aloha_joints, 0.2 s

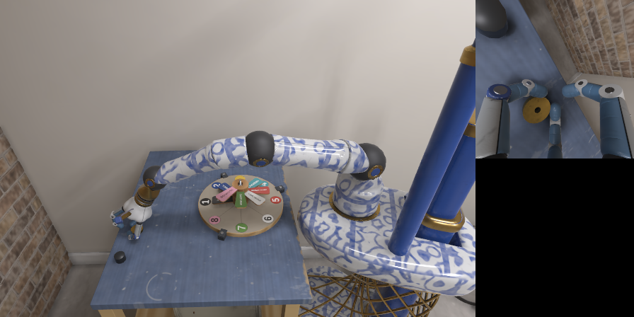R joints -32 68 -25 53 38 32 41, 765 276 7, 50 20 -85, 70 -66 26, 26, tips 0 -21 132, 18 10 133, -18 12 133. Torso joints 523. Base. Camera 173 814 784, 27 -77 -58, -95 -32 -2
[-0.555, 1.195, -0.431, 0.921, 0.659, 0.559, 0.713, 0.18, 0.000, -0.021, 0.132, 0.018, 0.010, 0.133, -0.018, 0.012, 0.133, 0.523, 0.000, 0.000, 0.000]

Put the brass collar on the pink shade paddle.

[-0.574, 1.155, -0.444, 0.990, 0.636, 0.623, 0.723, 0.21, 0.000, -0.024, 0.133, 0.019, 0.011, 0.133, -0.021, 0.012, 0.133, 0.523, 0.000, 0.000, 0.000]
